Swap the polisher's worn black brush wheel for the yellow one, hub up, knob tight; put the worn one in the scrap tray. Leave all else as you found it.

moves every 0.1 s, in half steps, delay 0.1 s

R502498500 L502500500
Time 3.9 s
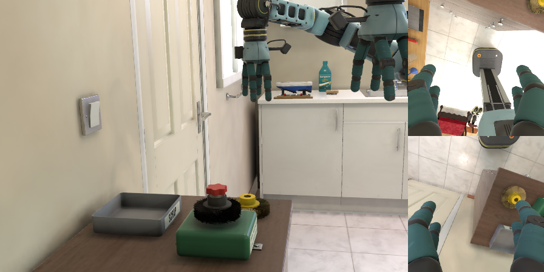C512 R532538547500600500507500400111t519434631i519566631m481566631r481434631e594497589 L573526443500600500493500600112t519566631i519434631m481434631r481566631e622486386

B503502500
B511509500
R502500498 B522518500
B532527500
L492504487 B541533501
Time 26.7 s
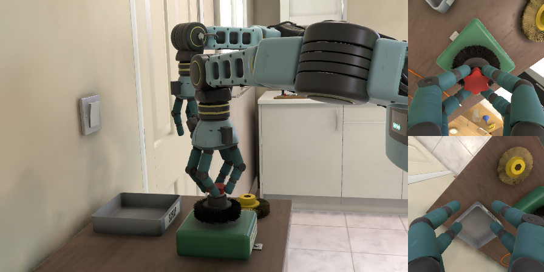C512 R491556520500600500553500415044t519470631i519530631m481530631r481470631e556507560 L503573463500600500578500562015t519516629i519484630m481485629r481515630e541513396

L502496496500346500500e505480509
L502496498500346500500r500485494
L502496498500346502500
L502496496500346502500
L502496496500346500500
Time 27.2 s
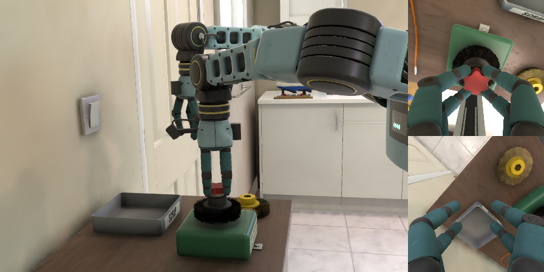C512 R491556520499600500553500415044t519470631i519530631m481530631r481470631e556507560 L503573463500600500489500599015t519516629i519485630m481486629r481515630e542510397

R502498498 L502496496500346500500
L502496496500346500500
L502494496500346500500
L502494496500346502500
L502494496500348500500e510476515
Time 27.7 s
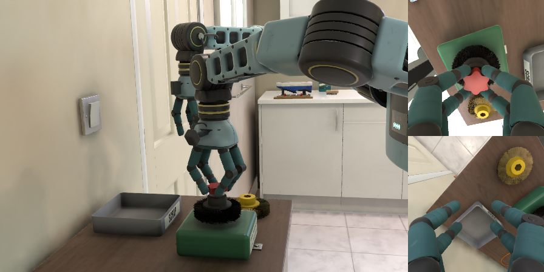C512 R491556520500600500553500415044t519470631i519530631m481530631r481470631e556507560 L503573463500600500406500534014t519515629i519485630m481486630r481514630e544506398

L502494496500348500500
L504492496500346500500
L504492496500346500500
L504492496500346502500
L504492496500346500500
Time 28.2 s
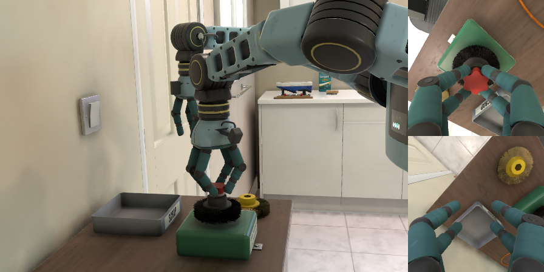C512 R490556520500600500553500415044t519470631i519530631m481530631r481470631e556507560 L503573463500600500415500447015t519515629i519484630m481485630r481514630e545502400

L504490496500346500500
L504490496502354500500
L504490496500392502500
L504490496500434502500
hold
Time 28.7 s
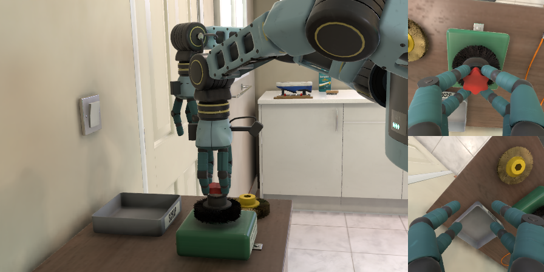C512 R490556520500600500553500415044t519470631i519530631m481530631r481470631e556507560 L503573463500600500489500401015t519515629i519484630m481485630r481514630e547498402

hold
hold
hold
L504492498500506500500t500494498i500512496m500511496r500488495
L504494498500512500500t500498500i500504499m500504499r500496499
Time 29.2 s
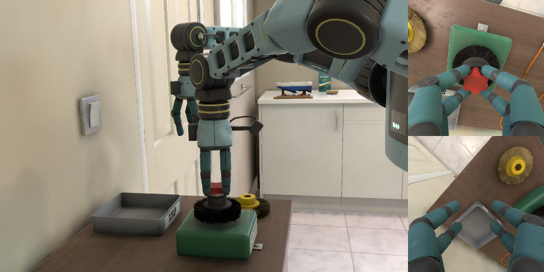C512 R490556520500600500553500415044t519470631i519530631m481530631r481470631e556507560 L503573463500600500498500400015t519515629i519484630m481485630r481514630e548497403

L504496498500524500500t500501500i500499500m500499500r500501500
L504498496500540500500t500503500i500497500m500497500r500503500
L504498498500574500500t500505500i500496500m500495500r500505500
L504498498500608500500t499510501i500491500m500490500r500511500
L504500498500634500500t499512501i500490500m500489500r500511500
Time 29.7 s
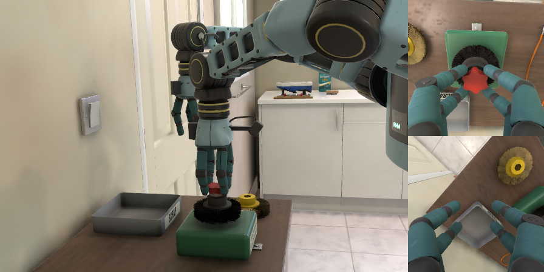C512 R491556520499600500553500415044t519470631i519530631m481530631r481470631e556507560 L502572462500600500465500406027t519521630i519478631m481479631r481520631e547499402

L504500498500646500500t499508500i500494500m500490500r500507500
L504500498500650500500t500502500i500498500m500496500e491522491
L504500498500650500500i500501500m500500501
L504500498500650500500
L502498498500652502500m500502500
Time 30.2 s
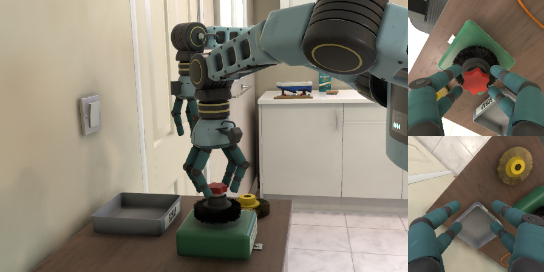C512 R491556520500600500553500415044t519470631i519530631m481530631r481470631e556507560 L503573462500600500406500466039t518528631i519472631m481471631r481527631e545502400

L502498498500652502500
L504498498500652502500
L504500498500652500500
L504500498498652500500
L502498498498652500500
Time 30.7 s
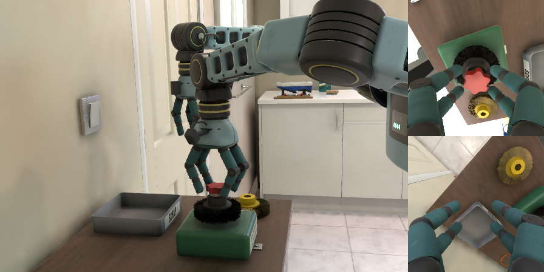C512 R491556520499600500553500415044t519470631i519530631m481530631r481470631e556507560 L503573463500600500421500561038t518528631i519473631m481473631r481527631e543506398

L502498498500652500500
L502498498500652500500
L502500498500652500500e498514496
L504500498500652502500
L504500498500652500500
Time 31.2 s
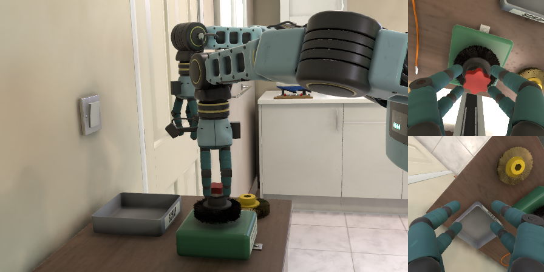C512 R491556520500600500553500415044t519470631i519530631m481530631r481470631e556507560 L503573462500600500518500598038t518528631i519473631m481473631r481527631e542511397

L504498498500652500500
L502498498500652500500
L502498498500652500500
L502500498500652500500
L504498498500652500500
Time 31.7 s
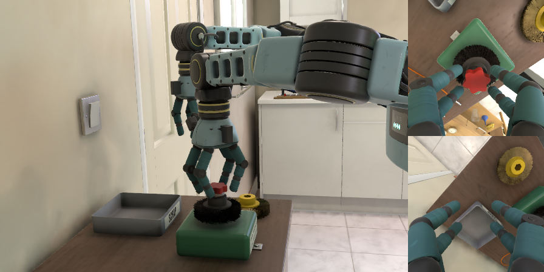C512 R491556520500600500553500415044t519470631i519530631m481530631r481470631e556507560 L503573463500600500593500537038t518528631i519473631m481473631r481527631e541514396

L504500498500652500500
L504498498500652500500
L502500498500644500500
L502498498500606500500
L502500498500564500500
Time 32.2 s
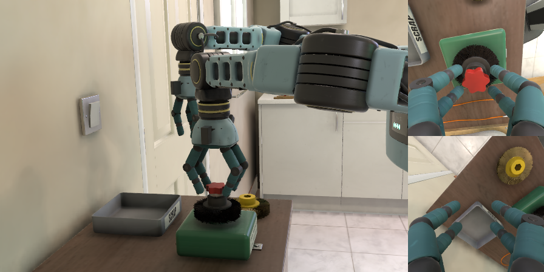C512 R491556520499600500553500415044t519470631i519530631m481530631r481470631e556507560 L503573463500600500588500452038t518528631i519473631m481473631r481527631e541516395

hold
hold
L504498498
hold
Lt500495500i500506500m500505500r500495500
L504498498500496500500t500489500i500512500m500511500r500489500
